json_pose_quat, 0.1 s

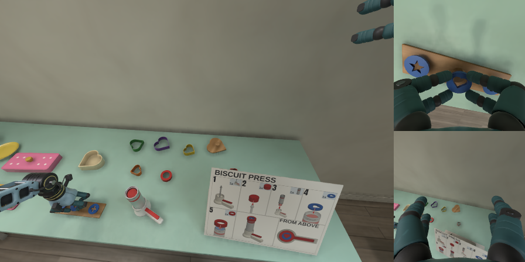R 402 -298 683, 83 23 -50, 22 -97 -9, 112, tips 19 -66 131, 19 66 131, -19 66 131, -19 -66 131. L 371 522 27, -1 0 -100, 18 -98 0, 20, tips 19 18 109, 19 -18 109, -19 -19 109, -19 18 109. Base. Head 0 45. Camera 134 1 731, 71 0 -71, 0 -100 0
{"right": {"position": [0.402, -0.298, 0.683], "rotation": [0.095, -0.863, -0.072, -0.492], "gripper": 0.112, "thumb": [0.019, -0.066, 0.131], "index": [0.019, 0.066, 0.131], "middle": [-0.019, 0.066, 0.131], "ring": [-0.019, -0.066, 0.131]}, "left": {"position": [0.371, 0.522, 0.027], "rotation": [0.002, 0.996, 0.091, -0.003], "gripper": 0.020, "thumb": [0.019, 0.018, 0.109], "index": [0.019, -0.018, 0.109], "middle": [-0.019, -0.019, 0.109], "ring": [-0.019, 0.018, 0.109]}, "base": [0.000, 0.000, 0.000], "head": [-0.001, 0.786]}

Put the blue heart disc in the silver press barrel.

{"right": {"position": [0.402, -0.298, 0.684]}, "left": {"position": [0.371, 0.489, 0.075], "rotation": [0.002, 0.998, 0.060, -0.003], "gripper": 0.005, "thumb": [0.019, 0.016, 0.108], "index": [0.019, -0.015, 0.108], "middle": [-0.019, -0.015, 0.107], "ring": [-0.019, 0.014, 0.107]}, "head": [-0.004, 0.785]}
